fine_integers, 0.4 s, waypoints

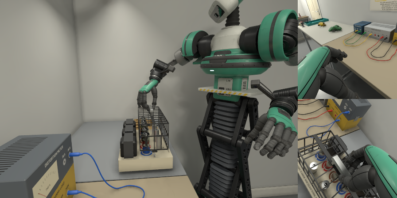R 391 -154 231, -6 13 -99, 100 -1 -6, 11, tips 20 36 124, 22 66 125, 5 57 120, -11 48 112, -27 83 110. L 340 279 201, 50 -32 -81, -78 -57 -25, 96, tips 15 12 123, 21 -106 124, 4 -106 125, -13 -107 122, -28 -104 102. Base. Camera 833 463 411, -56 -81 -18, -82 57 -1
39111,-15380,23083,-21391,-21090,-762,1084,1951,3562,12397,2249,6628,12468,473,5662,12031,-1114,4794,11219,-2724,8264,10951,34047,27898,20060,25749,-14345,9648,9600,1506,1197,12309,2111,-10566,12424,397,-10620,12530,-1256,-10690,12154,-2812,-10439,10221,0,0,0

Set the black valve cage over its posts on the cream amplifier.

39111,-15380,22683,-21400,-21085,-778,0,1809,6018,11312,2175,5492,12120,486,4892,11569,-1090,4332,10934,-2730,8236,10951,34028,27878,20073,25748,-14342,9648,9600,1503,1195,12310,2112,-10562,12425,397,-10616,12531,-1257,-10692,12153,-2812,-10436,10223,-2,2,0
